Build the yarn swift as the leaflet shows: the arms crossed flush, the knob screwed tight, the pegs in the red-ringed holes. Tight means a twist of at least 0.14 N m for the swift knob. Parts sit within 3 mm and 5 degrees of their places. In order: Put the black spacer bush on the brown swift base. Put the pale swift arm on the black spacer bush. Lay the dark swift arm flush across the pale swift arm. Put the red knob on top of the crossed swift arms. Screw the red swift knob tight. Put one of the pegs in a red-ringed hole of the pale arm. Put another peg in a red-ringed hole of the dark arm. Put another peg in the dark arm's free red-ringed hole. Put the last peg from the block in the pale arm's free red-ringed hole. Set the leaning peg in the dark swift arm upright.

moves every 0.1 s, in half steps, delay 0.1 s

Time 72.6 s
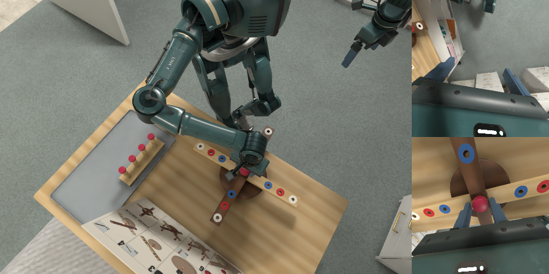C566 R529723316500600500411500546041e459657342 L614666388500600499582500557110e656630449

R500500498500392500500e498492500
R498500498500392500500
R498498500498392500500
R500500500498392500500
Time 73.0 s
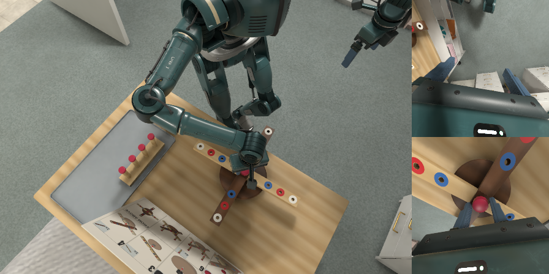C566 R529723316500600500403500478041e459656342 L614666388500600499582500557110e656630449

R500500498498392502500
R500500498500392502500
R500500498500392500500
R500500498500390500500e498494500
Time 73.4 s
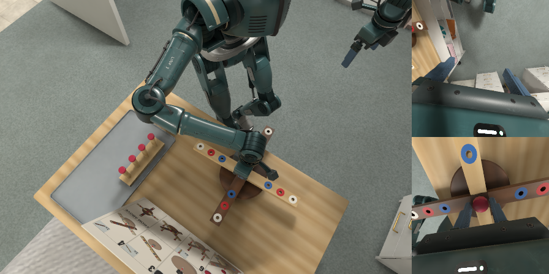C566 R529723316500600500457500410041e459657342 L614666388500600499582500557110e656630449

R500500500498392500500
R500500500498392500500
R500500500500392502500
R500500498500394502500
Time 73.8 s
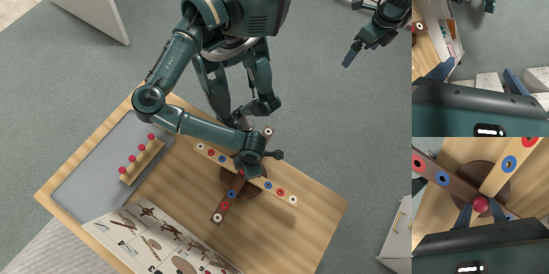C566 R529723315500600500527499404041e459656342 L614666388500600499582500557110e656630449

R502500498500392500500e504492498
R502500500500392500500
R502498500498392500500
R502500500498392500500
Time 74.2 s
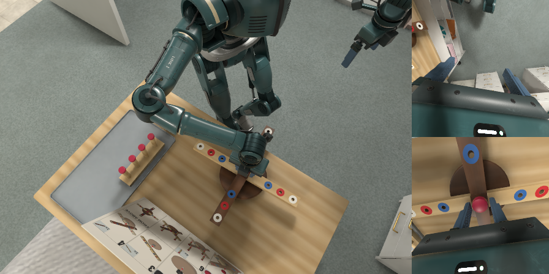C566 R529723315500600500592500461041e459655342 L614666388500600499582500557110e656630449

R500500500500392502500
R500500500500392502500
R502500502500400500500
R502500502498436500500
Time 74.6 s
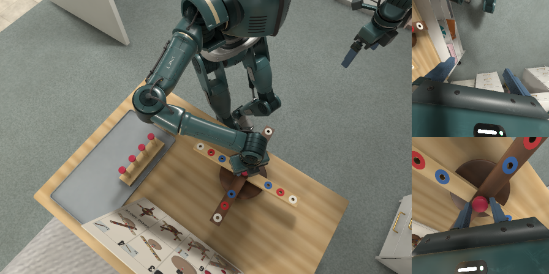C566 R529723315500600500592500539041e460656341 L614666388500600499582500557110e656630449

R500500500500476500500
R500500500500496500500
R500502500500500500480
hold
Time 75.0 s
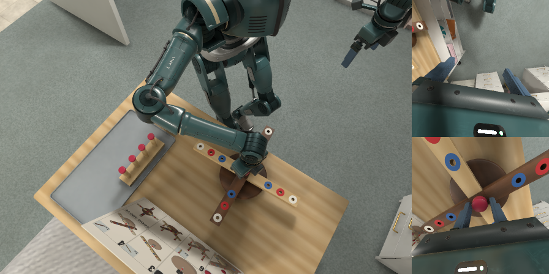C566 R530723315500600500577500564041e460656341 L614666388500600499582500557110e656630449

hold
hold
R500500502500508500500
R500500502500546500500e500496500
